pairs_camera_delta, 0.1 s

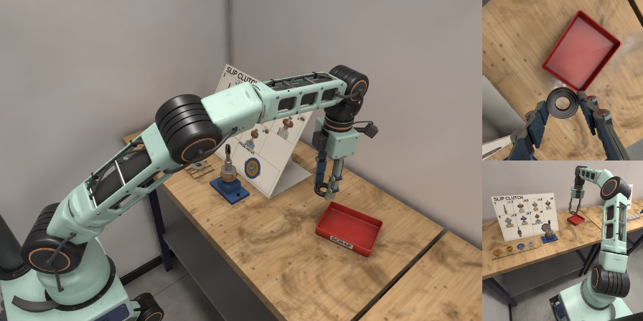R 218 62 865, 0 79 62, 30 59 -75, 50. Base. Camera 722, 0 -79 -61

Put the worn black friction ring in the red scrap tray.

position x=+40 y=+24 z=-7 rotation rx=-0.1 ry=+1.0 rz=+0.2 grip=-9 | base forward=+0 left=+0 turn_left=+0.0
